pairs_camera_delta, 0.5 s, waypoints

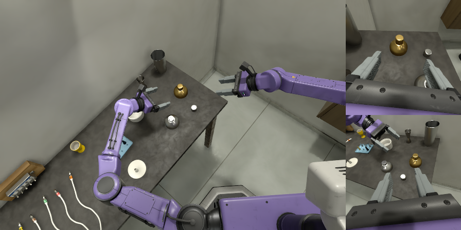R 205 -120 910, -76 4 65, 26 -90 36, 50. L -58 -87 1042, 71 -28 65, 60 72 -35, 94. Camera 1829, -11 -41 -91

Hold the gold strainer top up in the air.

R: position x=-52 y=-16 z=+42 rotation rx=-2.1 ry=+3.0 rz=-3.6 | L: position x=+38 y=-30 z=+68 rotation rx=-4.1 ry=-0.3 rz=+2.8
